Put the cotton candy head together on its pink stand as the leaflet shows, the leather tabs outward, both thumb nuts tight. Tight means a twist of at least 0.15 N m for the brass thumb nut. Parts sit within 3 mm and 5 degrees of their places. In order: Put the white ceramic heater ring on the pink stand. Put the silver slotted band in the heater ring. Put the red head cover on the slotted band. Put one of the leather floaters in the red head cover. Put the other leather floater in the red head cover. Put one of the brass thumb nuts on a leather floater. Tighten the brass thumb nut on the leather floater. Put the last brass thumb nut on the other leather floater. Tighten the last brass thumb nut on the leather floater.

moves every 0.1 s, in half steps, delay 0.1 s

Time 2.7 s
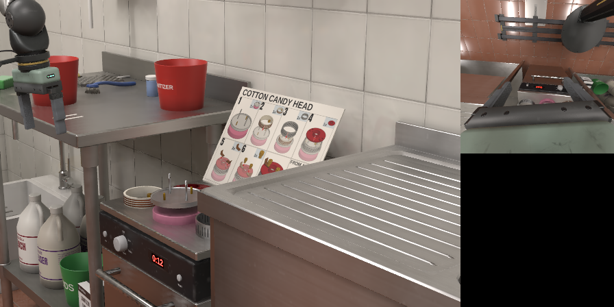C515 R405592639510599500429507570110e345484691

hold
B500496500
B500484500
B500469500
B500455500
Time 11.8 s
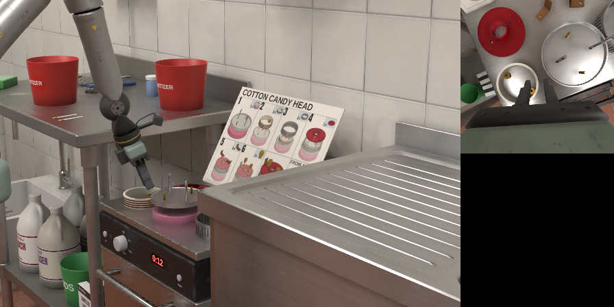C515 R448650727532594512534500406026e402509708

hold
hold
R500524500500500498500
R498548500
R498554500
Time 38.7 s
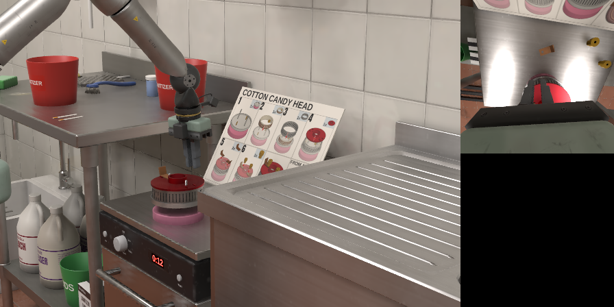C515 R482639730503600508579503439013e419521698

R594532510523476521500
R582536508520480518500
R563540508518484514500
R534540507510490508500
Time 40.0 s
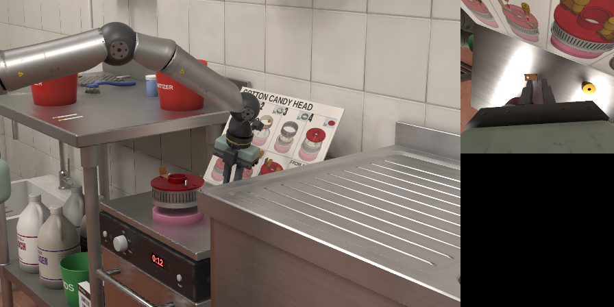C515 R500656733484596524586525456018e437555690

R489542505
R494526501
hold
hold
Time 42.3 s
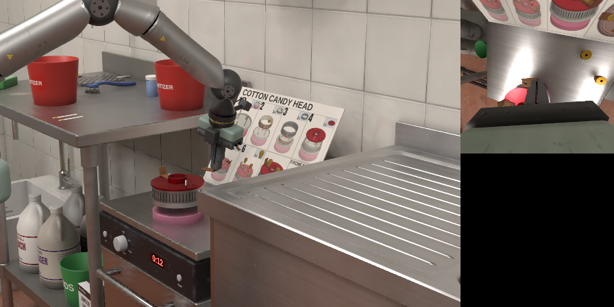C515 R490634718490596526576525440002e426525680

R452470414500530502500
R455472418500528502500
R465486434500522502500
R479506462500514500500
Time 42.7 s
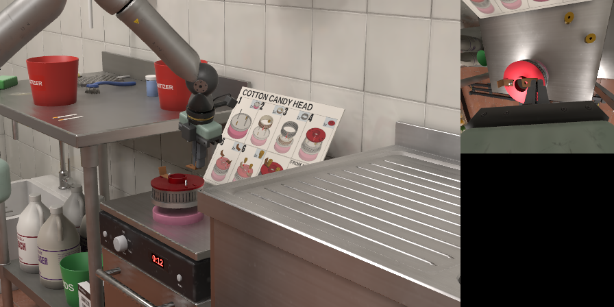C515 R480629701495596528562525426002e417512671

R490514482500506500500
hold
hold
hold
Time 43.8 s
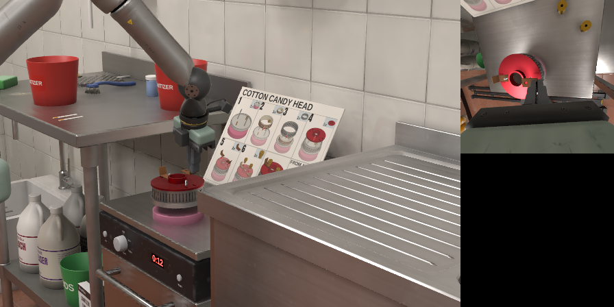C515 R479634699496596528560525424002e419514669

R500524500
R500520500
R500518500
R500512500
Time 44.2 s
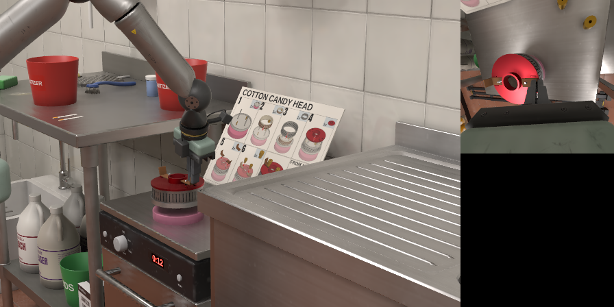C515 R479639699496596528560525424002e421516669

hold
hold
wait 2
R500500500498500500511
hold
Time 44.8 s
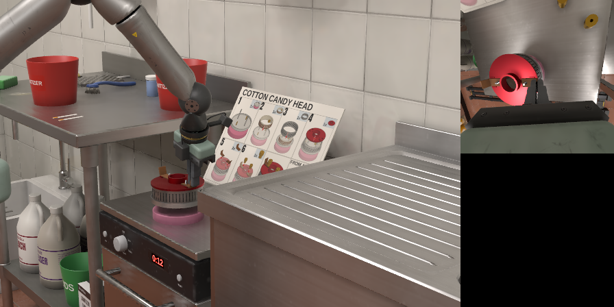C515 R479640699496596528560525424003e421517670

hold
hold
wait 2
R505476495
R514454491500502500500
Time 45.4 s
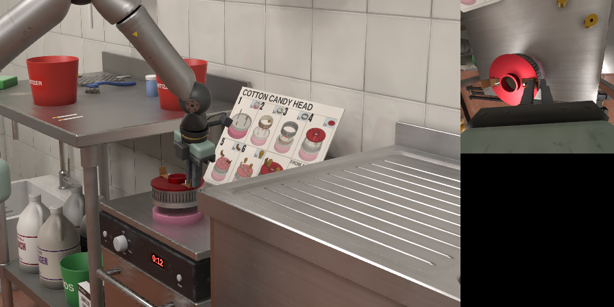C515 R479639699495596528560525424013e421516670

R539464489494508501500
R566490491486516501500
R587516495482520502500
R597528495480524502527
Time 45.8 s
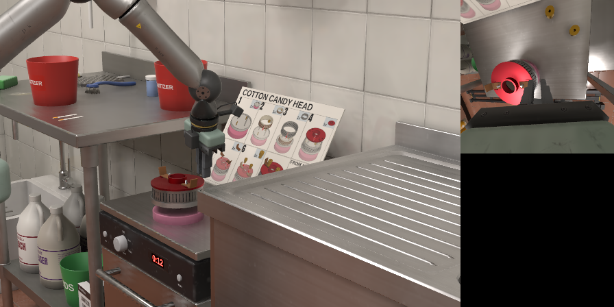C515 R490634697497598521553520418013e424520675

R603536495480526500500
R602536496479524499500
R591538496481522496500
R575540497483518498500
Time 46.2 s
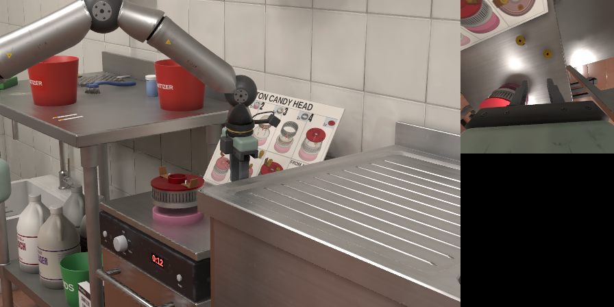C515 R512641695499600507537507407040e434542685

R547542498489512498500
R520542500
R506526501
R502510500500500498500
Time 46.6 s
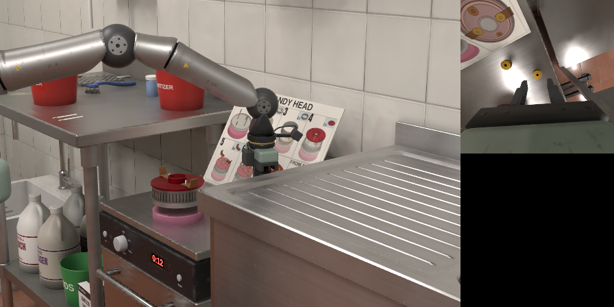C515 R520650695499600500530500405040e438555687

hold
hold
hold
hold
hold
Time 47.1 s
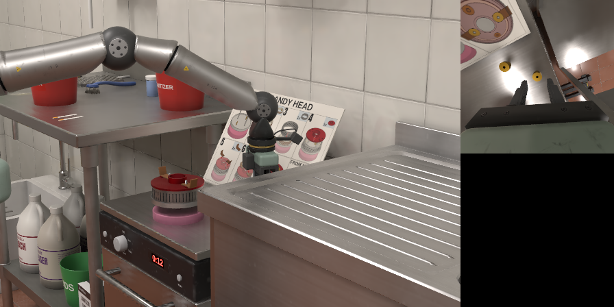C515 R520650695500600500530500405040e438555687

R500524500
R500548500
R500554500
R500542500
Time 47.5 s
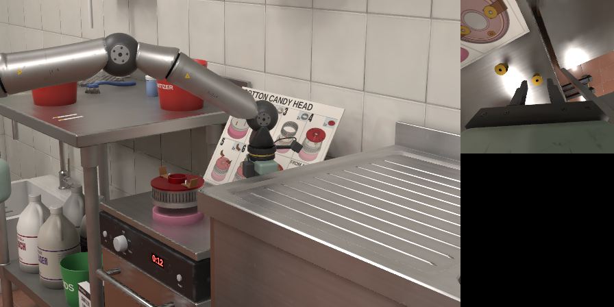C515 R520658695500600500530500405040e439560687

R500526500
hold
hold
hold
R500500500500500500472
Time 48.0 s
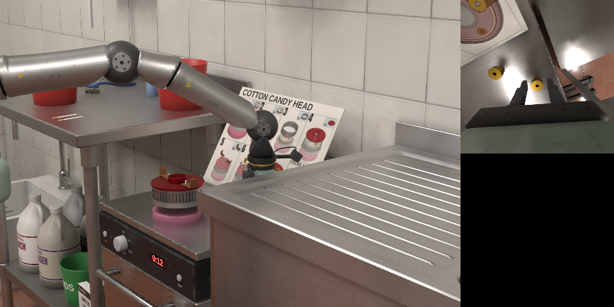C515 R520661695500600500530500405040e439563687

hold
hold
hold
R500496500500498500500
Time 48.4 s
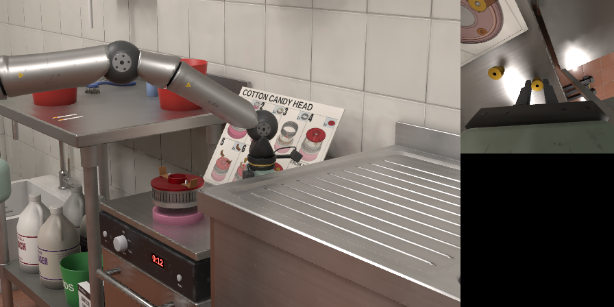C515 R520661695500600500530500405024e439563687

R498476500500490500500
R492452502500474500500
R475448506500446500500
R453456509500420500500
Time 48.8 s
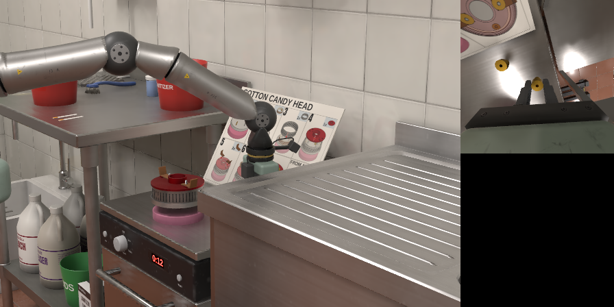C515 R518653695500600500551500414024e438553686

R443460513500408500500
R441458513498406502500
R439460512498406502500
R439460512500404500500
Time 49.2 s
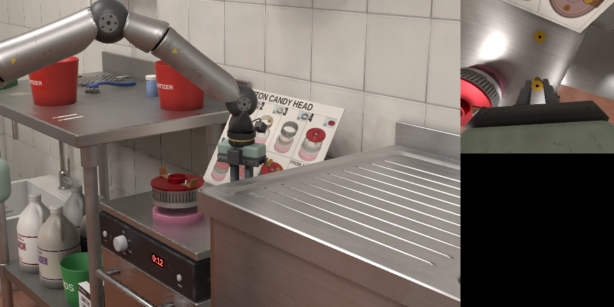C515 R505645698500600500595500468024e432535683

R441460511500404500500
R441462511500404502500
R441462511500404502500
R441460511500404502500
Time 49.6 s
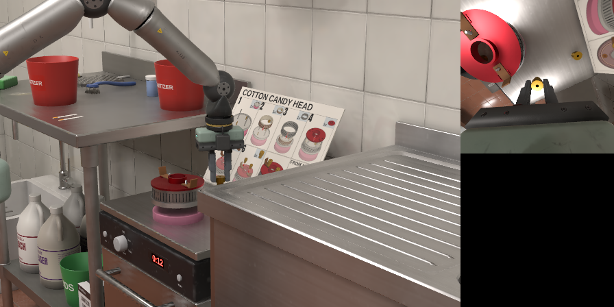C515 R492636701500600500591500540024e425522677

R441460513500404500500
R443462511500406500500
R445464510500410502500
R449470509500416502500
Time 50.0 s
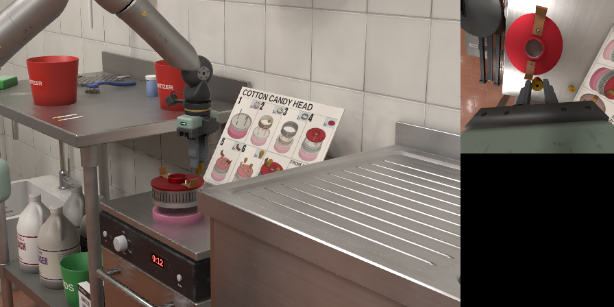C515 R479628704500600500542500591024e417512670

R463488508500434500500
R480506504500456500500
R494510501500478502500
R498504500
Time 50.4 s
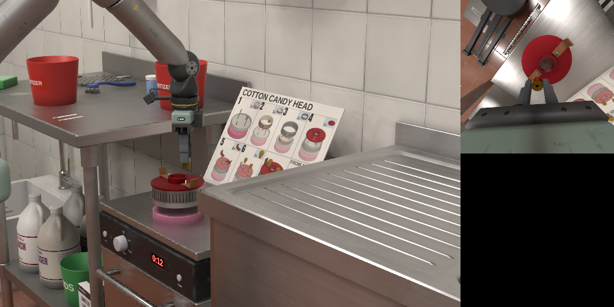C515 R474627705500600500507500600024e416510667

hold
hold
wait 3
R500516500
R500532500
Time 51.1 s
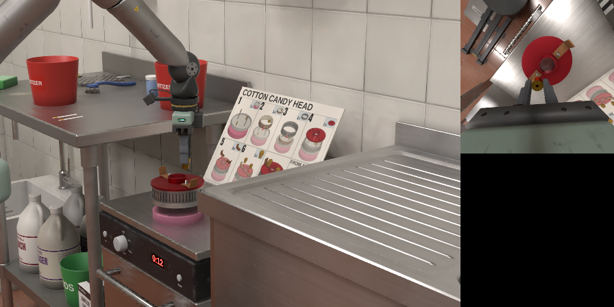C515 R474628705500600500507500600024e416511667

R502534500
R500524500
R500518500
R500516500
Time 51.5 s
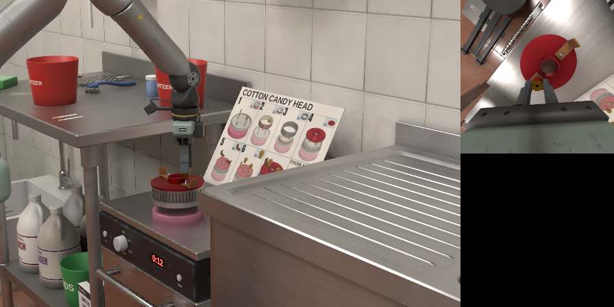C515 R474634705499600500507500600024e419514668

R500510500
hold
hold
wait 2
R500502500500550500500
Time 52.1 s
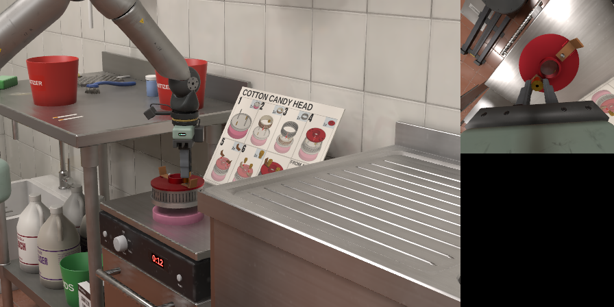C515 R474636705500600500507500600024e420515668

R500504500500600500500
R500502500498616500500
R500502500498618500500
R500502500498618500500
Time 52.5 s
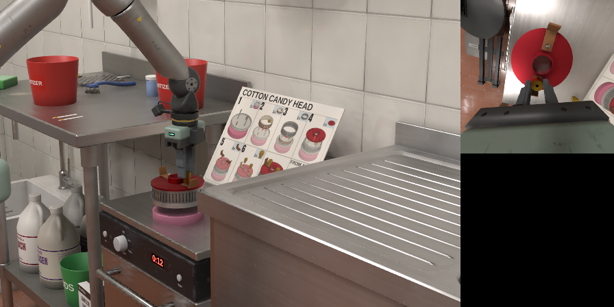C515 R474636705500600500570500571024e418513676

R500502500498616500500e487494550
R500502500498616500500
R500502500498618500500
R500502500500618500500
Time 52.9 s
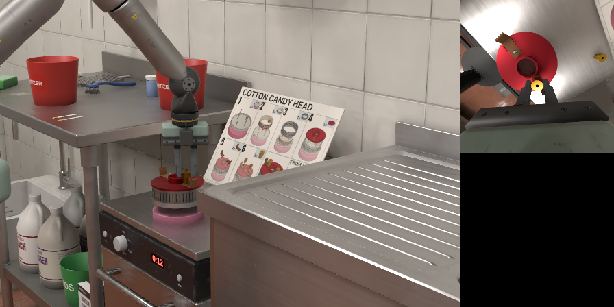C515 R474636705500600500599500489024e415512687

R500502500500616500500
R500502500500616500500
R500502500498618500500
R500502500498618500500
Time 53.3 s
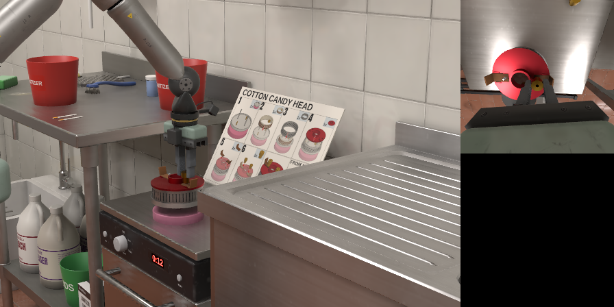C515 R474636705500600500553500415024e412512696

R500500500500616500500
R500500500500616500500
R500500500500618500500
R500500500500618500500
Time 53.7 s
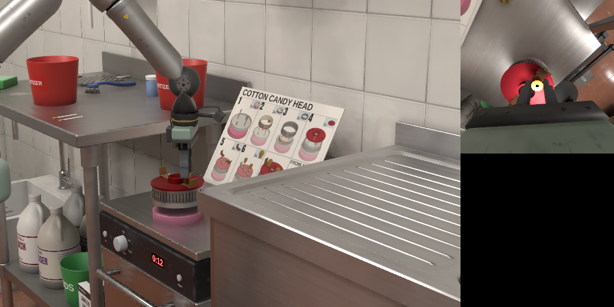C515 R474636705499600500467500406024e410514704

R500500500498616500500e484518549
R500500500498616500500
R500500500498618500500
R500500500500618500500
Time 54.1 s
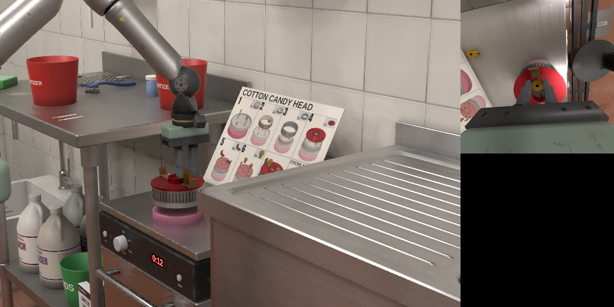C515 R474636705499600500406499467024e407518714

R500500500498616498500
R500500498498616498500
R500500500500608500500
R500500500500568500500
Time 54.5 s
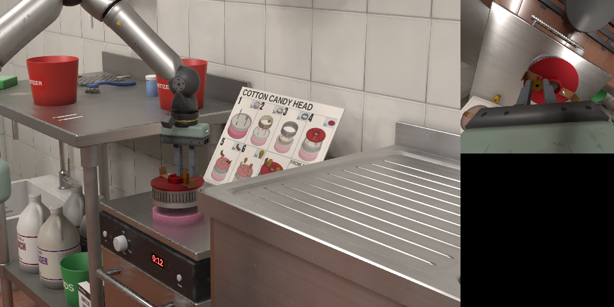C515 R474636705500600500415500552022e404523723

R500500500498524500500
hold
hold
R500502500500500500510
